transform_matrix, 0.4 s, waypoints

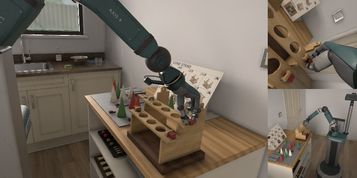R -75 -605 188, -27 -6 -96, 12 -99 3, 8, tips 15 31 124, 16 63 126, 7 45 62. Base. Camera -541 -217 473, 89 -35 -31, -35 -94 4
matrix: 0.954 0.122 -0.273 -0.075 0.109 -0.992 -0.063 -0.605 -0.279 0.030 -0.960 0.188; gripper: 0.008; thumb: 0.015 0.031 0.124; index: 0.016 0.063 0.126; middle: 0.007 0.045 0.062
base: 0.000 0.000 0.000

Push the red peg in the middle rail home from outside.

matrix: 0.955 0.124 -0.271 -0.076 0.111 -0.992 -0.063 -0.605 -0.276 0.031 -0.961 0.200; gripper: 0.009; thumb: 0.016 0.029 0.124; index: 0.016 0.064 0.126; middle: 0.007 0.043 0.069
